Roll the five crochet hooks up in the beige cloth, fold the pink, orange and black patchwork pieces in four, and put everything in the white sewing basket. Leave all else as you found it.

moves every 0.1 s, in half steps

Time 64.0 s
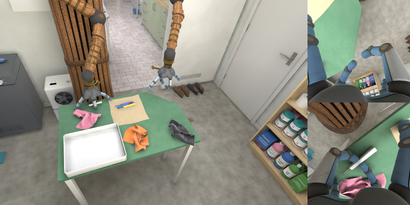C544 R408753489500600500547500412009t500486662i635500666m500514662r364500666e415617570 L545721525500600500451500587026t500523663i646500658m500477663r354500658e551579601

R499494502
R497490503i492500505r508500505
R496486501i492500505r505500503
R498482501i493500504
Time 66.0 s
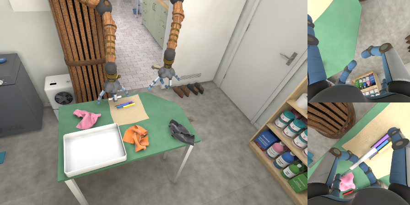C544 R449737494500600500542501409009t500486662i615500677m500514662r384500677e427599570 L545721525500600500451500587026t500523663i646500658m500477663r354500658e551579601

R567498509499504498500
R567498509
R562502508500502500500e508498477
R558506507499504498500e507502473
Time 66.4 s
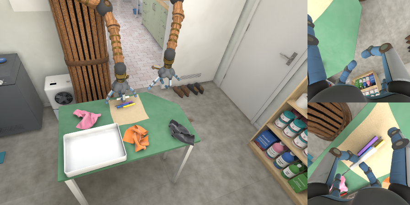C544 R462738495499600500540501408009t500486662i615500677m500514662r384500677e429598566 L545721525500600500451500587026t500523663i646500658m500477663r354500658e551579601

R551510505
R541516506
R530520504
R521520503
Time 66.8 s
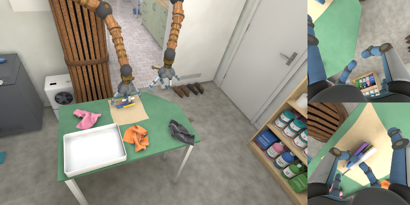C544 R472741496500600500539500408009t500486662i615500677m500514662r384500677e428601561 L545721525500600500451500587026t500523663i646500658m500477663r354500658e551579601

R511522503
R505520503
R501518502
R498516501
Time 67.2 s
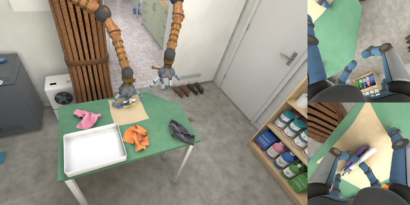C544 R474746496500600500539500408009t500486662i615500677m500514662r384500677e427605558 L545721525500600500451500587026t500523663i646500658m500477663r354500658e551579601

R498512501
R498508501500500500500
hold
hold
R496498501
